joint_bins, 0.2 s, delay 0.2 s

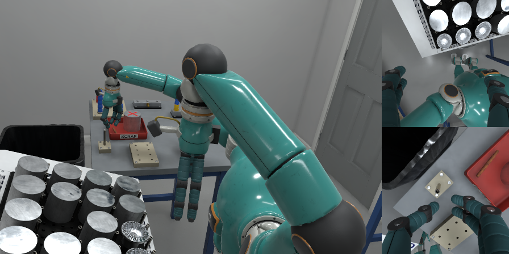R joints 115 80 -76 60 -85 99 -61, 593 -482 984, 3 -5 -100, -39 -92 4, 20, tips 0 -19 146, 12 18 146, -12 18 147. L joints 42 142 33 98 -25 116 -44, 262 264 1244, 0 0 -100, 0 -100 0, 126, tips 0 75 145, 12 -74 147, -12 -74 147. Torso joints 384. Base. Camera 276 811 1630, -1 -90 -43, -99 -5 12

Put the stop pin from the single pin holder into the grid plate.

128 128 128 129 128 128 129 39 128 128 128 128 128 128 128 128 128 128 128 128 128 128 128 128 255 128 128 128 128 128 128 128 128 128 128 128 128 128
